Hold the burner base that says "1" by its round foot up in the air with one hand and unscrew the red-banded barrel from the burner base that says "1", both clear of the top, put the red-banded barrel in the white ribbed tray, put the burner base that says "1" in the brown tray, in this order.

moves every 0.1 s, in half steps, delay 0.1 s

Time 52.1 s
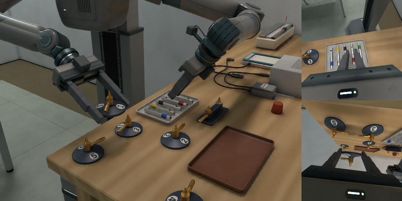C527 R479588407566550444565500576079e362539487 L518602463455582535561501579021e586553516

L462414453481532493500
L458414449478536490500
L455414445478538490500
L453414444478540490500
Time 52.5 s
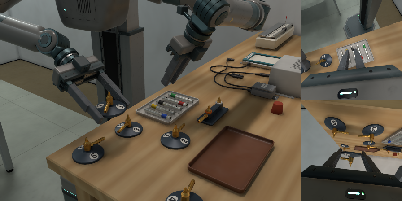C527 R478588406566550444565500576079e362539487 L513589457463587533573505569021e586545501

L451424441477540491500
L447438435477540491500
L440458427477538491500
L434474420477538491500
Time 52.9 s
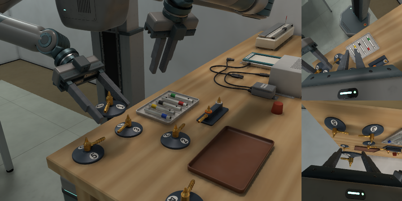C527 R478588406566550444565500576079e362539487 L504574445477593528589508546021e581531482

L431486416476538491500
L430490414476538491500
L429492413475538492500
L429492413475538492500
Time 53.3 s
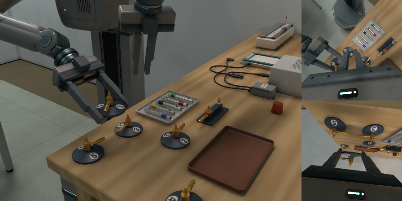C527 R478588406566550444565500576079e362539487 L492571430489597519597507523021e571512464

L428494415475538492500
L434494420477534491500e418424439
L448494437483526494500e433442455
L464494459487518496500
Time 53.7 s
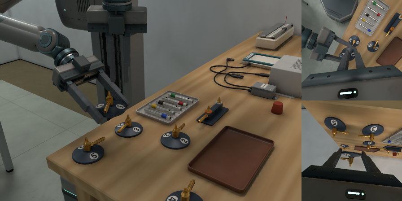C527 R478588406566550444565500576079e362539487 L480570415497600508600503499021e556497452

L480496477
L491496491496506500500
hold
hold
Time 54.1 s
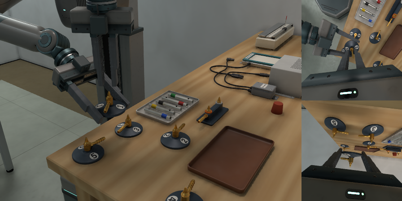C527 R478588406566550444565500576079e362539487 L475570409499600502600501491021e550492448

L499498502
hold
hold
L501504503500500500511
L500512504
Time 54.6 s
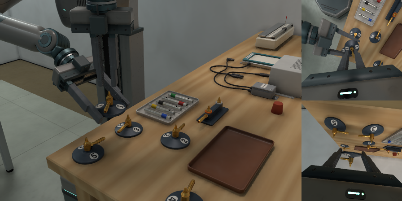C527 R478588406566550444565500576079e362539487 L475570409499600502600501490021e550492448

L500526504498498499500
L498538504
L498546504497498501500e490500493
L498546504499498502500e490500493
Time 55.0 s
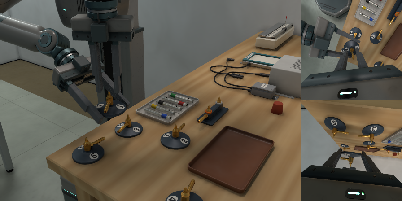C527 R478588406566550444565500576079e362539487 L475575409499600502600501491032e550493448

L500538504e492502494
L500524504
L501512503
hold
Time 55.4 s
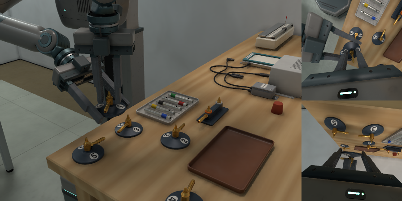C527 R478588406566550444565500576079e362539487 L475581409499600502600501492032e549493447

hold
L498498504
hold
L498498504498500499468
hold
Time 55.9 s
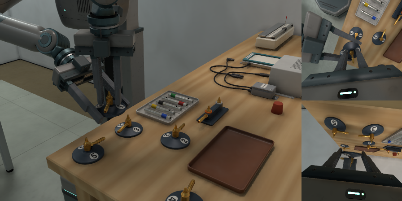C527 R478588406566550444565500576079e362539487 L475582409498600501600502492032e549494447

hold
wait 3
R498496504500500500533
hold
hold
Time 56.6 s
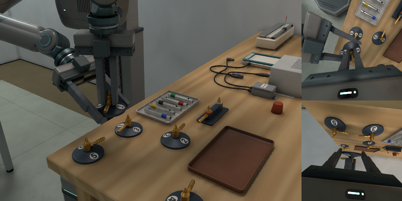C527 R478588406566550444565500576081e362539487 L475582409499600501600501492016e549494447

hold
R495496506 L505494498
R487494514 L517494493
R471488528 L537492482
